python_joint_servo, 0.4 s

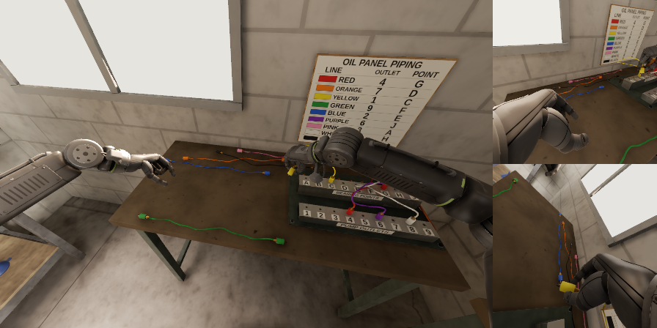R joints 75 54 -75 112 61 -56 13, 555 -151 169, 23 -9 -97, 69 71 10, 4, tips 14 28 104, 13 53 105, 6 38 53, -9 36 47, -18 35 43. L joints 57 71 -57 102 108 -51 18, 510 237 177, -21 -60 -77, -96 27 5, 17, tips 13 -19 104, 13 -60 105, 5 -36 62, -8 -34 56, -18 -33 50. Torso joints 744. Base. Head 0 42. Camera 138 1 571, 74 0 -67, 0 -100 0
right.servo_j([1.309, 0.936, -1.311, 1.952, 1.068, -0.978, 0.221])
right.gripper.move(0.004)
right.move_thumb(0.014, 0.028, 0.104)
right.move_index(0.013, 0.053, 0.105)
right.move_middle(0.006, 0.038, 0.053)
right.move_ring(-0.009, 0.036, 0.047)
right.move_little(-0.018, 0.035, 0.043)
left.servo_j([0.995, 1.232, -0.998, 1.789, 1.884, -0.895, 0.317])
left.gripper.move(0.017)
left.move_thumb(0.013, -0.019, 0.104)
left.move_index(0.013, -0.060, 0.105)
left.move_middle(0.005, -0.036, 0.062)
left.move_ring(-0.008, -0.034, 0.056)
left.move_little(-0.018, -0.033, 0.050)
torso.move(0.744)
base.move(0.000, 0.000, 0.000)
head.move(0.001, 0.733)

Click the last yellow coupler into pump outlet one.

right.servo_j([1.202, 1.097, -1.389, 2.233, 0.610, -1.023, 0.285])
right.gripper.move(0.000)
right.move_thumb(0.015, 0.036, 0.102)
right.move_index(0.014, 0.046, 0.103)
right.move_middle(0.006, 0.037, 0.053)
right.move_little(-0.018, 0.035, 0.042)
left.servo_j([0.996, 1.231, -0.999, 1.788, 1.883, -0.896, 0.317])
left.gripper.move(0.016)
